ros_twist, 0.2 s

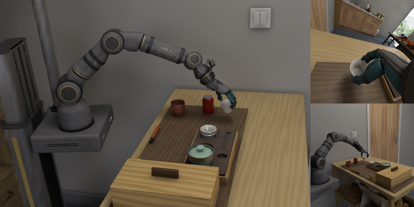R 679 16 91, 25 23 -94, 68 -73 0, 49, tips 13 9 105, 18 71 106, 3 70 105. Base. Camera 576 -1406 767, -12 90 -42, 99 9 -8

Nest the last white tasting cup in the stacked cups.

twist: {linear: {x: -0.090, y: -0.192, z: 0.049}, angular: {x: 0.00, y: -0.01, z: -0.24}}
gripper: {position: 0.034}
thumb: {thumb_x: 0.000, thumb_y: 0.000, thumb_z: 0.000}
index: {index_x: 0.000, index_y: 0.000, index_z: 0.000}
middle: {middle_x: 0.000, middle_y: 0.000, middle_z: 0.000}
cmd_vel: {linear: {x: 0.000, y: 0.000}, angular: {z: 0.00}}
